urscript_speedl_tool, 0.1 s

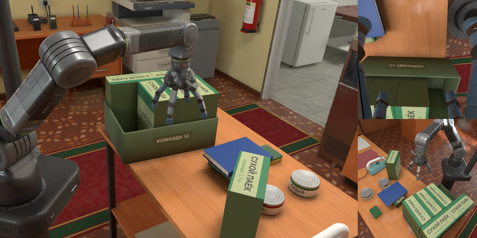R 33 518 1006, 3 100 -1, -94 3 34, 150, tips 0 -86 146, 86 0 146, 0 86 146, -86 0 146. Camera 796, 3 48 88, 100 -6 0

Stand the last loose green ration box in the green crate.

speedl(in_tool([0.133, -0.094, 0.008, 0.00, 0.05, -1.21]), a=5)
rq_move(1)
set_thumb([0.000, 0.000, 0.000])
set_index([0.000, 0.000, 0.000])
set_middle([0.000, 0.000, 0.000])
set_ring([0.000, 0.000, 0.000])
